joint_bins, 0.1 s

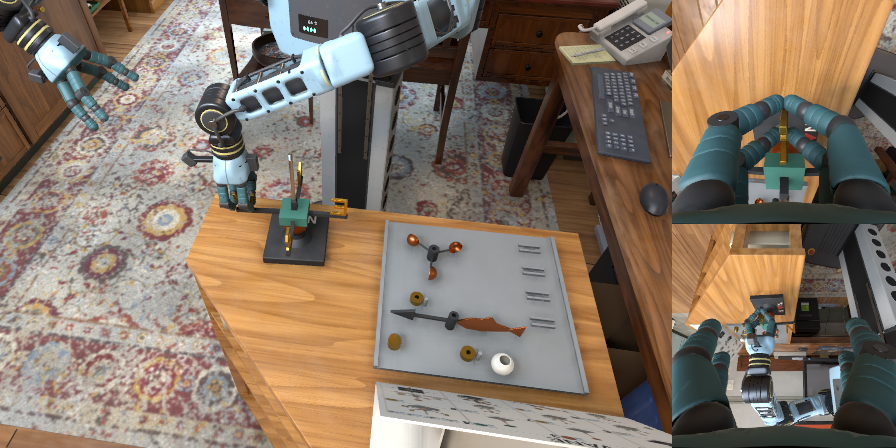R joints 117 77 -114 89 -44 94 1, 428 -333 1068, -14 63 -76, -98 -21 0, 112, tips 19 -66 131, 19 66 131, -19 66 131, -19 -66 131. L joints 103 -8 -119 74 111 -67 89, 447 -78 895, 1 4 -100, -96 -27 -2, 0, tips 18 6 130, 19 -7 130, -19 -8 130, -19 9 130. Torso joints 695. Base. Camera 1004 319 1584, -62 -22 -75, -34 94 1

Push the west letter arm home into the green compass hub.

128 128 128 128 128 128 128 255 128 128 128 128 128 128 128 128 128 128 128 128 129 130 128 132 127 129 129 0 128 128 128 128 128 128 128 128 128 128 128 128 128 128 128 128
